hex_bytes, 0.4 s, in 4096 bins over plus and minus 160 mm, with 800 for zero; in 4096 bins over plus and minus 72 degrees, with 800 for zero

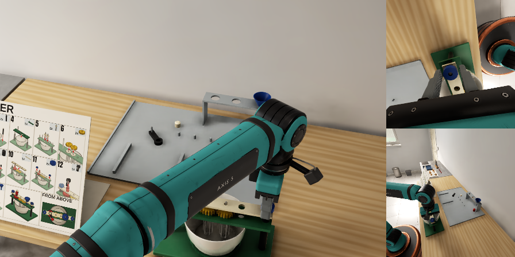R 162 782 709, 0 100 0, -30 1 -95, 38. Base. Camera 1801, 0 62 78, 100 0 0

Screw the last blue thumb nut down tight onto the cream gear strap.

8057F78017F67FC403A75800800800
